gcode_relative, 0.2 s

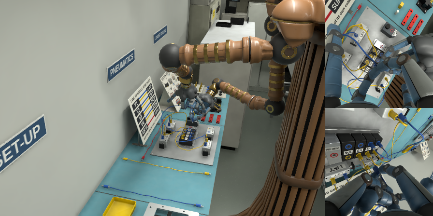R 479 -250 172, 41 68 -61, 32 52 79, 0, tips 0 29 136, 13 0 180, 0 -24 90, -14 0 180. L 528 -240 251, -1 -39 -92, -18 -91 38, 0, tips 0 7 163, 124 0 174, 1 -7 162, -116 0 177. Base. Camera 252 1447 1071, 22 -87 -44, -97 -26 2

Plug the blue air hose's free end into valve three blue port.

T1 G91 G1 X0.0 Y0.6 Z-30.3
T2 G91 G1 X0.1 Y0.5 Z-29.7 A0.0 B0.0 C0.0 S0.5
